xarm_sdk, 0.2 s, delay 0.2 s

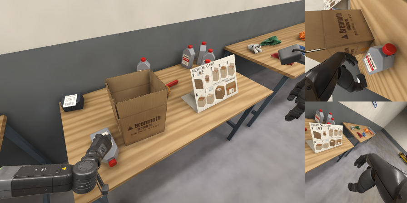R 329 -367 1220, 11 -9 -99, 75 -64 14, 58, tips 15 10 125, 24 83 125, 6 83 125, -10 40 66, -22 39 60. L 397 250 901, 50 63 -59, -77 64 3, 62, tips 15 -8 124, 24 -85 125, 6 -85 125, -10 -40 66, -21 -39 60. Base. Head 0 43. Camera 73 -1 1482, 72 0 -69, 0 -100 0
right.set_servo_cartesian([328.9, -366.9, 1219.5, 171.8, -0.4, 49.7])
right.set_gripper_position(514)
right.move_thumb(15.0, 10.1, 124.6)
right.move_index(23.7, 83.2, 125.4)
right.move_middle(6.3, 83.0, 125.3)
right.move_ring(-10.0, 40.0, 65.9)
right.move_little(-21.6, 39.0, 60.0)
left.set_servo_cartesian([397.5, 249.8, 901.1, 177.5, 53.6, -131.7])
left.set_gripper_position(552)
left.move_thumb(14.6, -8.0, 124.2)
left.move_index(23.5, -85.3, 125.4)
left.move_middle(5.9, -85.3, 125.4)
left.move_ring(-10.2, -40.4, 66.0)
left.move_little(-21.2, -38.9, 60.0)
base.move(0.0, 0.0, 0.0)
head.move(-0.1, 43.5)

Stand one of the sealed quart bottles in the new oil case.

right.set_servo_cartesian([328.6, -367.0, 1219.9, 171.7, -0.4, 49.7])
right.set_gripper_position(518)
right.move_thumb(15.0, 9.9, 124.5)
right.move_index(23.6, 83.5, 125.4)
right.move_middle(6.6, 83.8, 125.3)
right.move_ring(-10.0, 40.1, 65.7)
right.move_little(-21.1, 39.0, 59.6)
left.set_servo_cartesian([332.1, 180.2, 857.8, 179.4, 55.1, -144.4])
left.set_gripper_position(555)
left.move_thumb(14.9, -8.4, 124.0)
left.move_index(23.5, -85.3, 125.2)
left.move_middle(5.9, -84.6, 125.3)
left.move_ring(-10.4, -40.4, 66.2)
left.move_little(-20.9, -38.9, 60.1)
base.move(-0.1, 0.0, 0.0)
head.move(-0.2, 43.5)
